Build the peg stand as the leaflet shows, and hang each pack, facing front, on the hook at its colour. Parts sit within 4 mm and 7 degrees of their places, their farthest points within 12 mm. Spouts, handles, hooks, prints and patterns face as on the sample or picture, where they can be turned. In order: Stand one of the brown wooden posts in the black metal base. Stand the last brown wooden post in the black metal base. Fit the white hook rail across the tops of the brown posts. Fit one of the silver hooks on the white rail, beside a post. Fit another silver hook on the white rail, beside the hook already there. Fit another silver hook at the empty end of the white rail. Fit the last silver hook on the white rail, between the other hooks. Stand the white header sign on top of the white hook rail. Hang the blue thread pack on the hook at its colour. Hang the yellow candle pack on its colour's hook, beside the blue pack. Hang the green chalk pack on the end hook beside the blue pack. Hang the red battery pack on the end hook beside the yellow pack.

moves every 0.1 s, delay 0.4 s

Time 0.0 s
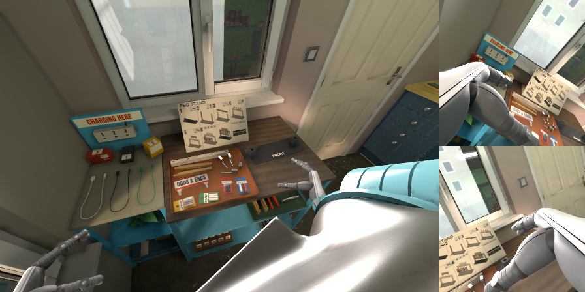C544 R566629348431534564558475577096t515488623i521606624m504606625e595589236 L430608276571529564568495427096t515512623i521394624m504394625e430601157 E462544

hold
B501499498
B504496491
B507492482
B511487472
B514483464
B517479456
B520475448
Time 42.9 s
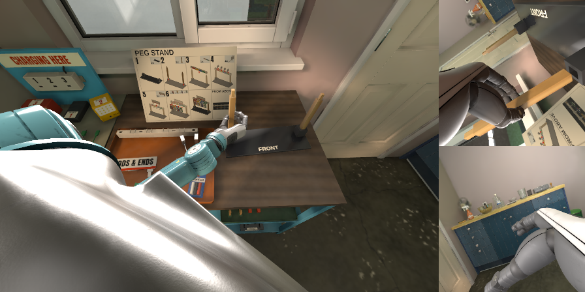C556 R626625192545534583589475462096t515488623i521606624m504606625e528580137 L512610358494518598400505493013t516467623i521439625m504438625e429608273 E538555

L500506500
L500504500
hold
hold
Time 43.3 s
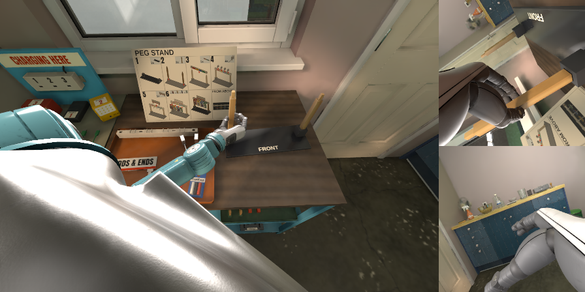C556 R626625192545534583589475462096t515488623i521606624m504606625e528580137 L512612358496519598400504495013t516467623i521439625m504438625e429607273 E538555

L500504500t502484495i499513495m500505498
L500507500t504474489i499519492m501509496
L500508500t504470487i499522490m501510495
L500507500
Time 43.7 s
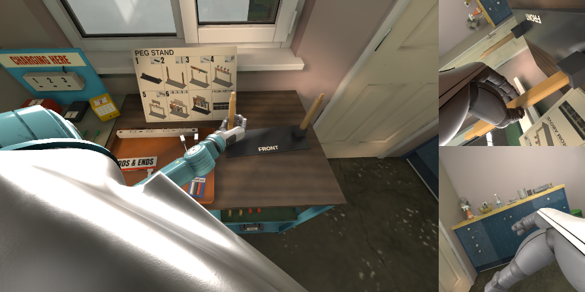C556 R626625192545534583589475462096t515488623i521606624m504606625e528580137 L512614358496519598400504495013t516467623i521439625m504438625e429608272 E538555

L500505500m500510496
Li498522490
hold
hold
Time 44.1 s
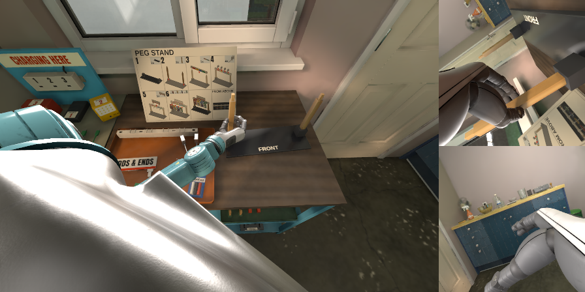C556 R626625192545534583589475462096t515488623i521606624m504606625e528580137 L512615358496519598400504495012t515466623i521440625m505438624e430608271 E538555

L500501500
L500502500
L500505500501501500500t506470487
L500509500
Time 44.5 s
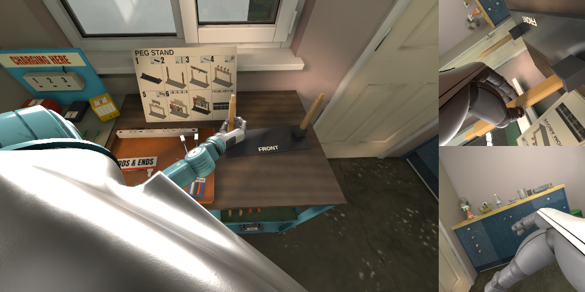C556 R626625192545534583589475462096t515488623i521606624m504606625e528580137 L512617358496519598400504495012t515466623i519440625m504439624e430608270 E538555

L500511500501500500500
L500512500e505502493
L500513500e503501496
L500512500e502500498
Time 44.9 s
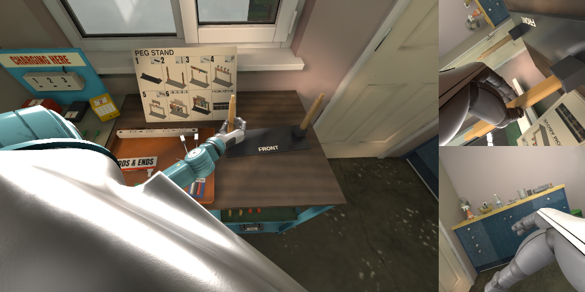C556 R626625192545534583589475462096t515488623i521606624m504606625e528580137 L512617358496518598400504496012t514466623i518440625m504439624e430608270 E538555

L500509501e501500499
L500506501
hold
hold
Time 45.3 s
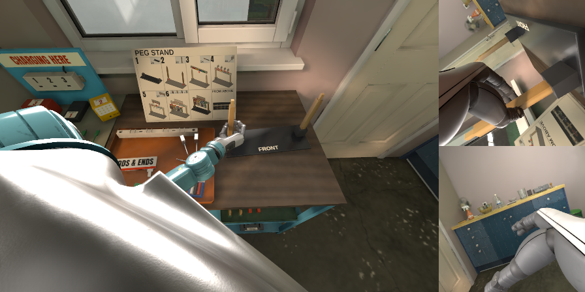C556 R626625192545534583589475462096t515488623i521606624m504606625e528580137 L512622358496517598400504496012t514466623i518440625m504439624e432608267 E538555

L500503501500500500500
L500502501t505477491i502517494m500508497
L500502501501500500500t502492498i501506498m500503499
Lt500501500i499500500m500499500
L499502501t500501500i498499500m500499500
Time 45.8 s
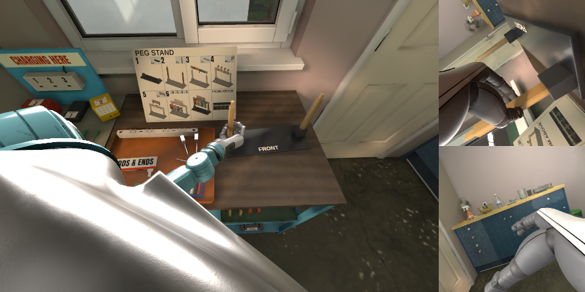C556 R626625192545534583589475462096t515488623i521606624m504606625e528580137 L512623358496517599400504496012t514466623i518440624m504439624e433609267 E538555

Lt500501500i499498500m500498500
Lt500502500i500498500m500498500
Lt501506500i500495500m500495500
Li501494500m500495500
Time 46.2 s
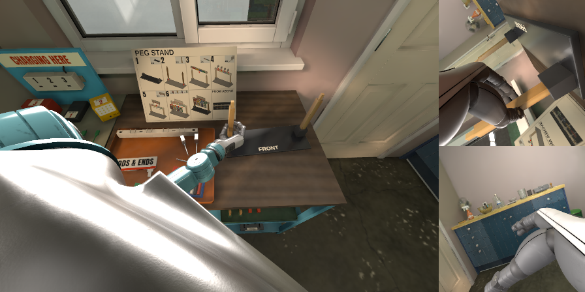C556 R626625192545534583589475462096t515488623i521606624m504606625e528580137 L512623358496515599400504496014t514467624i519439625m504438625e433609266 E538555

Li503495500m500497500
Lt501502500i503498500
hold
hold
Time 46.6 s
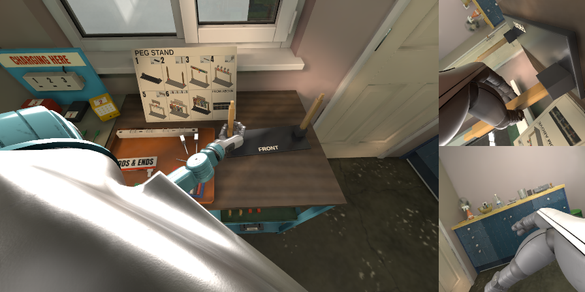C556 R626625192545534583589475462096t515488623i521606624m504606625e528580137 L512623358496516599400504496020t513470624i518436625m504435625e433609265 E538555

hold
L501496496
L501493492499501501500
L500493488497505503500
L498497486494509506500
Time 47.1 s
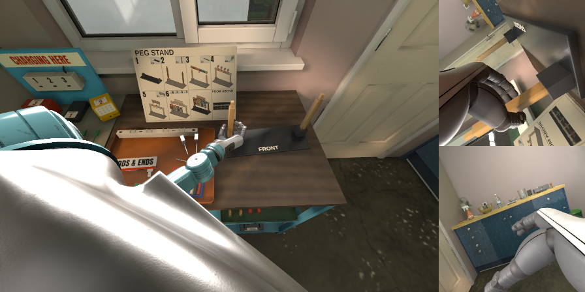C556 R626625192545534583589475462096t515488623i521606624m504606625e528580137 L512623358496516599400504496028t515474624i521431625m504432625e433609265 E538555

L498502488493513509500
L498507491492515510500
L498509495492515509500
L497510496492515509500t500504500i500496500m500496500
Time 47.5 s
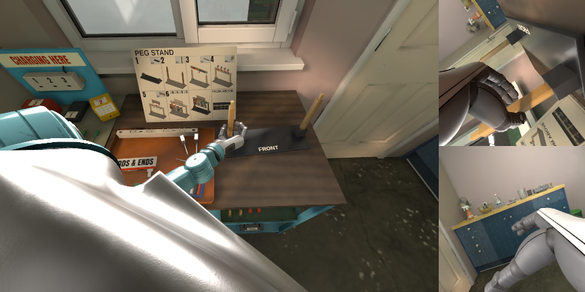C556 R626625192545534583589475462096t515488623i521606624m504606625e528580137 L512621356497517599400503497028t515475624i521431625m504432625e429607268 E538555

L497510498491515509500
L497510499491515509500
L497509500490514509500
L497509500490514510500
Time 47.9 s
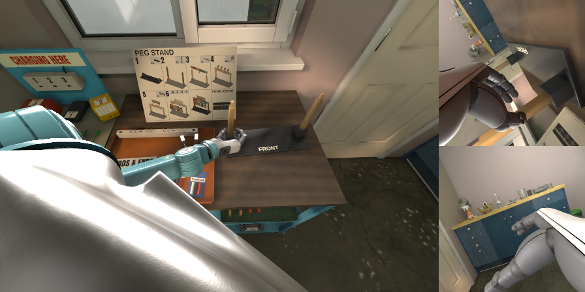C556 R626625192545534583589475462096t515488623i521606624m504606625e528580137 L512623351515529595402490518028t515475624i521431625m504432625e414598287 E538555

L496509501490514510500
L495509502490514510500
L494507502489513510500
L494506503489512511500
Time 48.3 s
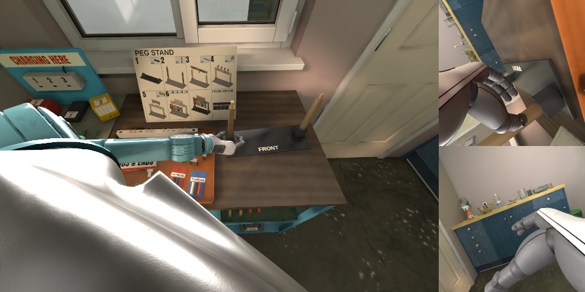C556 R626625192545534583589475462096t515488623i521606624m504606625e528580137 L511628349529543585410481540036t515478624i521427625m504428625e408584306 E538555

L494505503489512511500
L493504504489511512500
L493503504489511512500
L493502503489512512500
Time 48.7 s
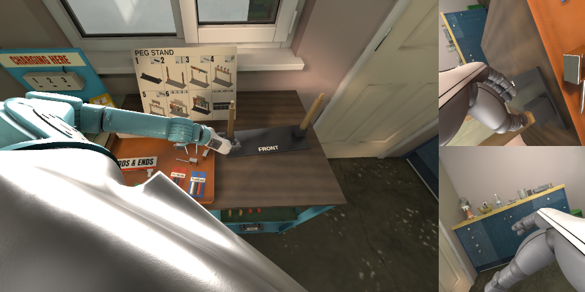C556 R626625192545534583589475462096t515488623i521606624m504606625e528580137 L510632349538559572423476560036t515478624i521427625m504428625e410568322 E538555

L493501502489512512500
L492501503489511512500
L490500504490511513500
L488499505490511513500
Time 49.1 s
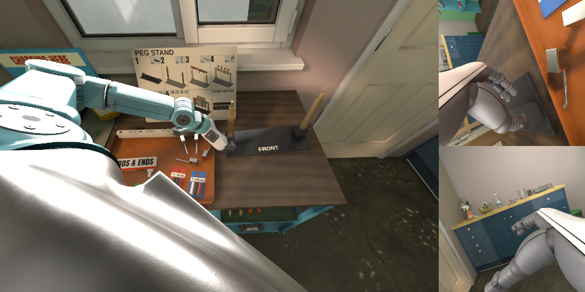C556 R626625192545534583589475462096t515488623i521606624m504606625e528580137 L506635351536574556438474574036t515478624i521427625m504428625e414558331 E538555

L486499506490510513500
L483499507490510514500
L481498508491510514500
L478497508491509515500
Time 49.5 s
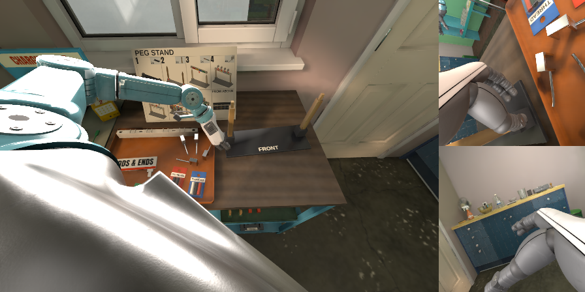C556 R626625192545534583589475462096t515488623i521606624m504606625e528580137 L503636352530587538456477587036t515478624i521427625m504428625e420557334 E538555

L473496509491509515500
L468495510491508515500
L460496512492507516500
L454495513493506517500
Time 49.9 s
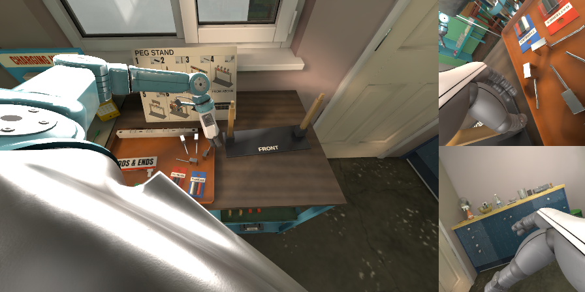C556 R626625192545534583589475462096t515488623i521606624m504606625e528580137 L495635354517596522474483595036t515478624i521427625m504428625e427558337 E538555

L451495513494504516500
L450495513496503515500e498494501
L448496513497502514500e496493501
L448497513498501513500
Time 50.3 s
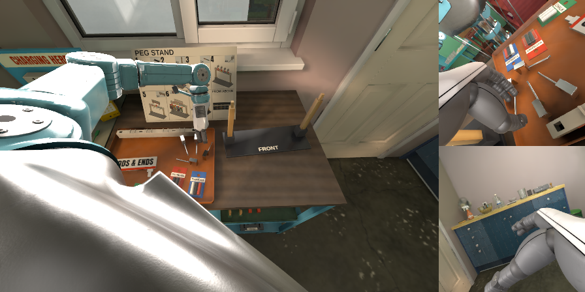C556 R626625192545534583589475462096t515488623i521606624m504606625e528580137 L481633358498600508488491599036t515478624i521427625m504428625e432558339 E538555

L450499512498501512500
L454501511498501511500
L463506509498501510500
L473509508498502509500
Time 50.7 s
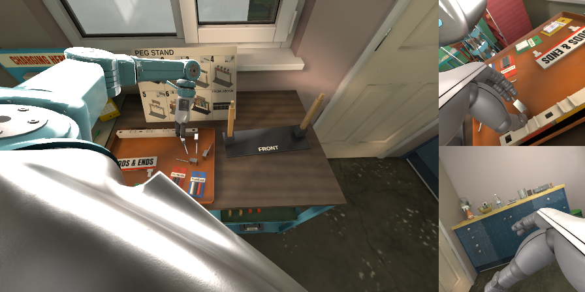C556 R626625192545534583589475462096t515488623i521606624m504606625e528580137 L462631362479598502494496600036t515478624i521427625m504428625e431556340 E538555

L486507504499502506500
L495503502
hold
L500500500
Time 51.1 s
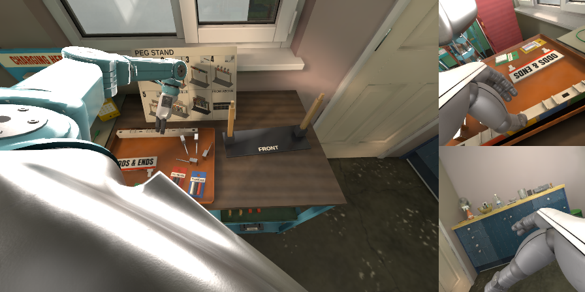C556 R626625192545534583589475462096t515488623i521606624m504606625e528580137 L440631367462593499495499600036t515478624i521427625m504428625e431556339 E538555

hold
L499505500
L498513500
L498518500
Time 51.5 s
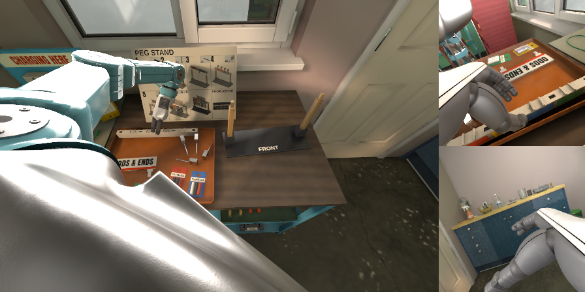C556 R626625192545534583589475462096t515488623i521606624m504606625e528580137 L436633369458591499497500600036t515478624i521427625m504428625e433558339 E538555

L498517500
L499513500t501496500i500504500m500504500
L499509500
L500505500i500504500
Li500501500m500499500
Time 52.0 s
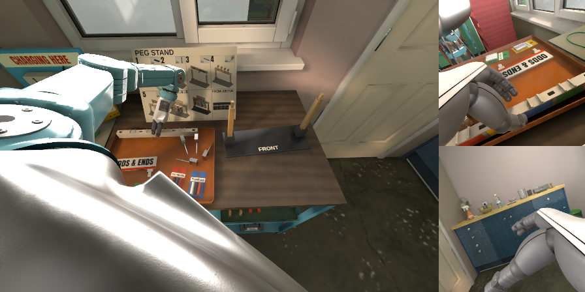C556 R626625192545534583589475462096t515488623i521606624m504606625e528580137 L435638369458591499497500600036t515478624i521427625m504428625e435561339 E538555

L499503499t500492499i500504499m500501499
Lt500485497i500508498m500504499
Lt500487497
Lt500487496i500508498m500505499
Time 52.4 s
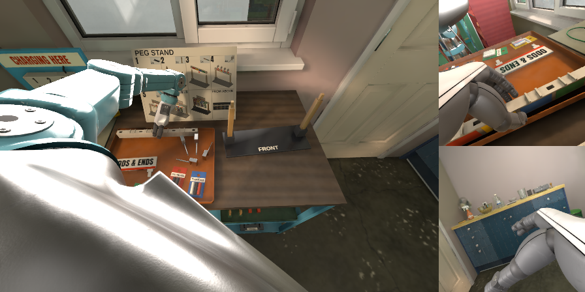C556 R626625192545534583589475462096t515488623i521606624m504606625e528580137 L435641369458591499497499600030t516476624i521431625m504431625e437563339 E538555

Lt500492498i500506499
Lt500491497i500508498m500504499
L500499500t501490497i500509498m500504499
L500498500t501489497m500504499
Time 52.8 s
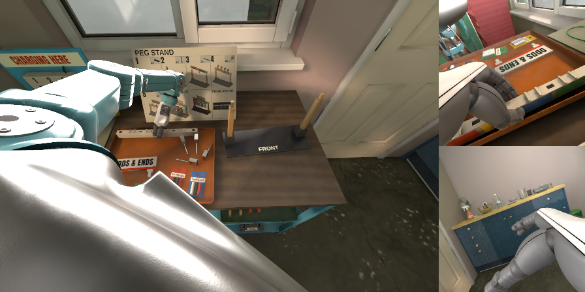C556 R626625192545534583589475462096t515488623i521606624m504606625e528580137 L435642369458591499497499600018t516467623i521436624m504433624e438563339 E538555

L500494500t501488497i499509498m500504499
L500488500t501487496i499510497m500505499
L500482500t501486496m500506499
L500476500t502485495i500511496
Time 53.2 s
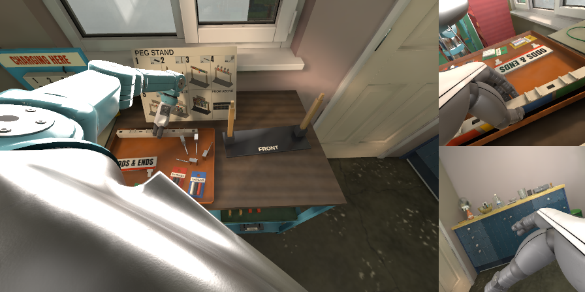C556 R626625192545534583589475462096t515488623i521606624m504606625e528580137 L435642368458591499497500600016t516467622i521436624m504435624e438563339 E538555

L500478500
L500488500
hold
hold
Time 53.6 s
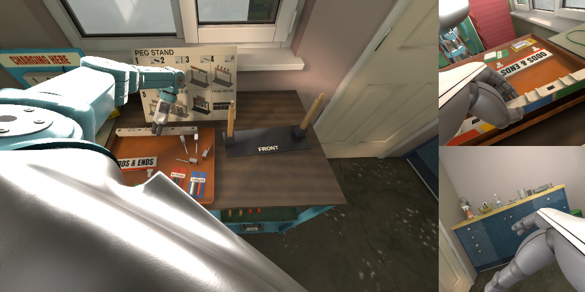C556 R626625192545534583589475462096t515488623i521606624m504606625e528580137 L435639368458591499497500600015t516467623i521437625m504436625e434561339 E538555

L506492500502492500500
L513484499504485500500e495489501
L517481499506482501500
L520483499506482501500
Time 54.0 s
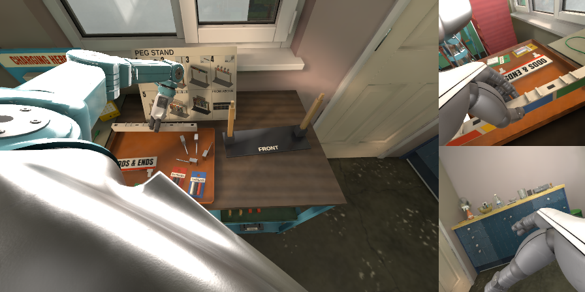C556 R626625192545534583589475462096t515488623i521606624m504606625e528580137 L435632368458591499497499600015t516467623i521437624m504436625e431557339 E538555

L521484499506481501500
L522485498507481502500
L522486498507481502500i499511497m501506498
L522486498506482503500
